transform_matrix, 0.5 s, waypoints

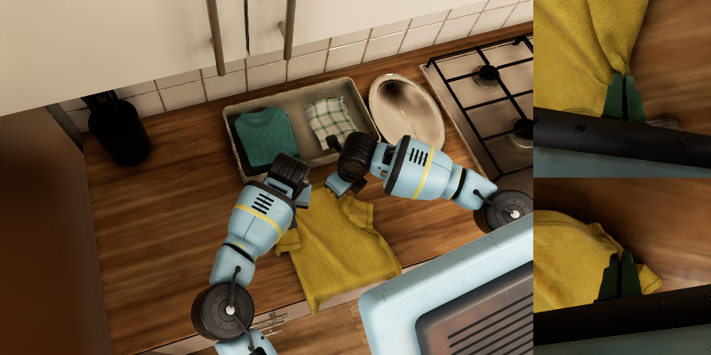R 610 3 955, 0 -1 -100, 42 -91 1, 2. L 607 160 955, 0 0 -100, 42 91 0, 2. Base. Camera 265 317 1944, 40 -13 -91, -29 -96 1
right matrix: 0.909 0.416 0.002 0.610 0.416 -0.909 -0.005 0.003 0.000 0.006 -1.000 0.955; gripper: 0.002
left matrix: -0.905 0.425 -0.005 0.607 0.425 0.905 0.000 0.160 0.004 -0.002 -1.000 0.955; gripper: 0.002
base: 0.000 0.000 0.000

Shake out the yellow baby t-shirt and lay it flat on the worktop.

right matrix: 0.797 0.604 -0.001 0.615 0.604 -0.797 -0.004 -0.009 -0.003 0.002 -1.000 0.949; gripper: 0.000
left matrix: -0.794 0.609 -0.005 0.610 0.609 0.794 0.001 0.155 0.004 -0.003 -1.000 0.949; gripper: 0.000
